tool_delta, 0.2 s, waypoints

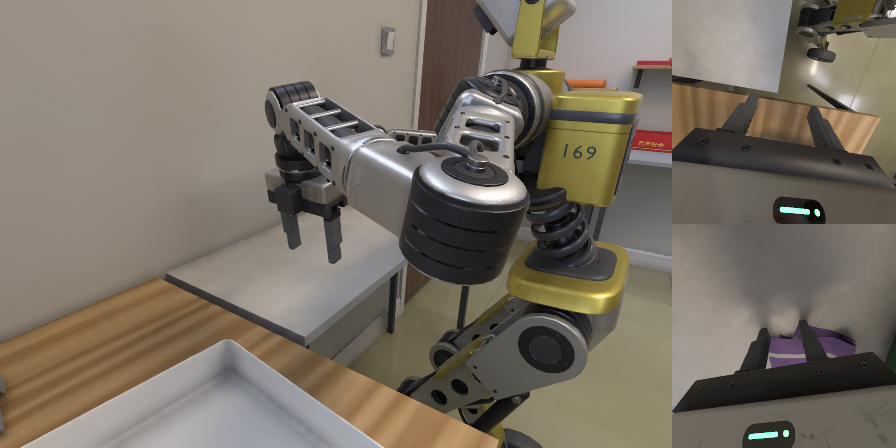R 121 396 1232, 0 100 0, 54 1 84, 41. L -32 254 573, 10 98 14, 79 0 -61, 70. Base. Camera 413, 0 35 94, 100 -1 0

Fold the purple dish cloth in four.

R500500500500500500498 L500500500 B500500500
